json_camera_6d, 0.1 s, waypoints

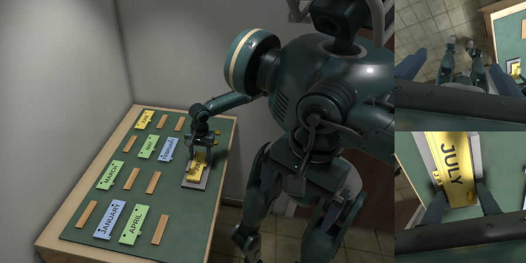R 11 98 1149, 2 77 63, -98 -12 18, 55. L 173 127 509, 2 77 64, -71 -44 55, 110. Base. Camera 862, -2 -77 -64
{"right": {"position": [0.011, 0.098, 1.149], "rotation": [-0.220, 0.620, -0.753, -0.975, -0.122, 0.184], "gripper": 0.055}, "left": {"position": [0.173, 0.127, 0.509], "rotation": [-0.702, 0.460, -0.543, -0.712, -0.438, 0.549], "gripper": 0.110}, "base": [0.000, 0.000, 0.000]}

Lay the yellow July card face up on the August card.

{"right": {"position": [0.011, 0.090, 1.143], "rotation": [-0.214, 0.618, -0.757, -0.977, -0.118, 0.180], "gripper": 0.066}, "left": {"position": [0.173, 0.127, 0.509], "rotation": [-0.702, 0.460, -0.543, -0.712, -0.438, 0.549], "gripper": 0.110}, "base": [0.000, 0.000, 0.000]}
